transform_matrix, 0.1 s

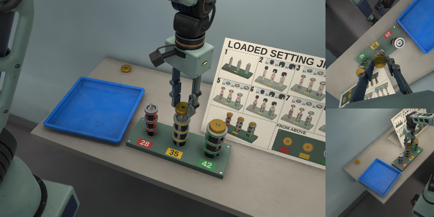R 375 -289 179, 0 -1 -100, 55 83 -1, 43. Base. Camera -133 -333 653, 70 14 -70, 22 -98 2
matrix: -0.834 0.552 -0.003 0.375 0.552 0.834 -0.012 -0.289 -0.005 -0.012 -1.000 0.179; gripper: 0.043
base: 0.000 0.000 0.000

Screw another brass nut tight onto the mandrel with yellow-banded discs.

matrix: -0.832 0.555 -0.002 0.375 0.555 0.832 -0.012 -0.289 -0.005 -0.011 -1.000 0.174; gripper: 0.033
